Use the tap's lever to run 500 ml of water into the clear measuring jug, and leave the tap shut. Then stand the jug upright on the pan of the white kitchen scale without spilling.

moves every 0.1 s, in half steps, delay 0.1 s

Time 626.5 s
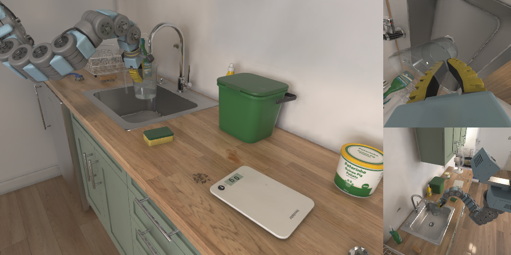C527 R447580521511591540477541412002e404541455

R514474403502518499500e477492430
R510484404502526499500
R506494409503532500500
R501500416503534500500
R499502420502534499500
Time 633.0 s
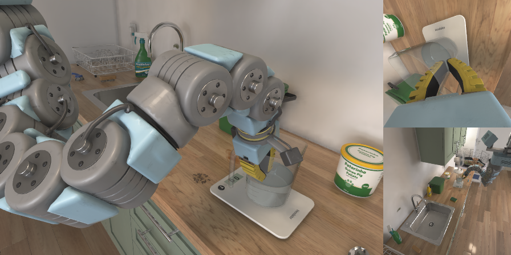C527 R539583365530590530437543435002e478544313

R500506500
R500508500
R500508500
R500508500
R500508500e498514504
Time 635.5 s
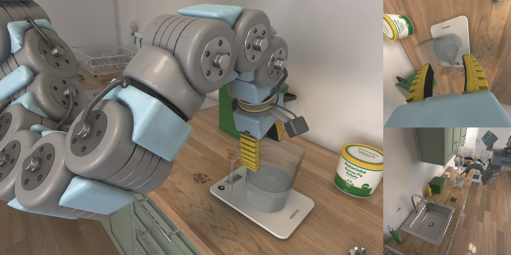C527 R536566362532590531438544435073e480536308

R445480441506498498500
R452486448506498498508
R465490461e431450446
R477494475503500500500
R488496487
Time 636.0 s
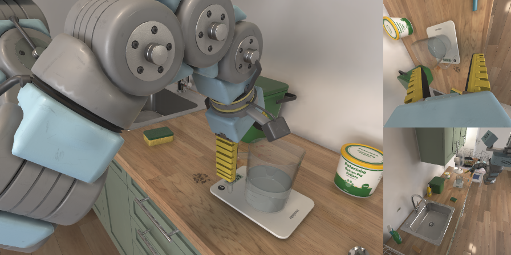C527 R525562350534588534439548437092e464530295

hold
hold
hold
hold
hold
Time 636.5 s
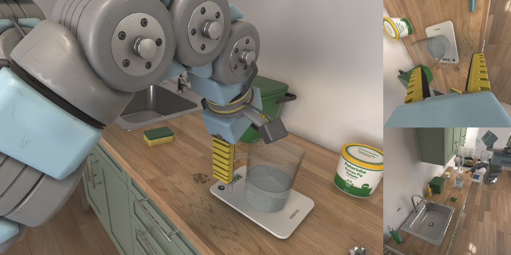C527 R524562350533588535439548437092e463530294

R499500498
hold
hold
R502500499
hold
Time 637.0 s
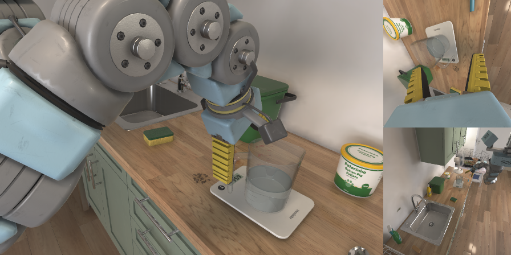C527 R524562349533588535439548437092e463530294

R500500500
hold
hold
hold
hold
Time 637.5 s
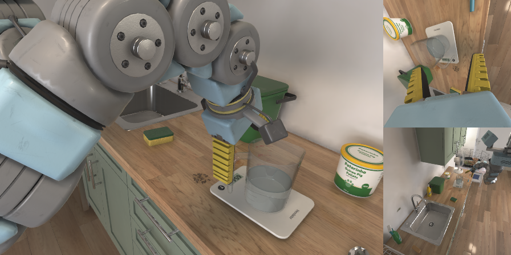C527 R524562349533588535439548437092e463530294

hold
hold
hold
hold
hold
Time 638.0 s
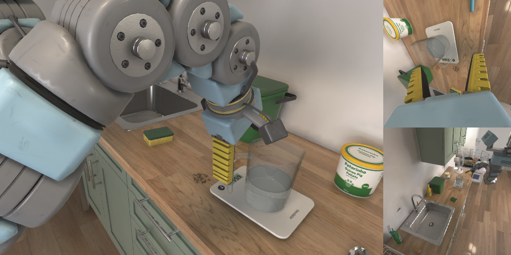C527 R524562349533588535439548437092e463530294

hold
hold
hold
hold
hold
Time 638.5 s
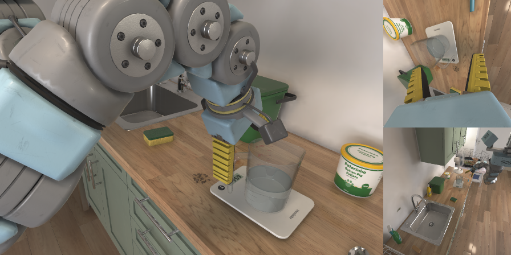C527 R524562349533588535439548437092e463530294

done
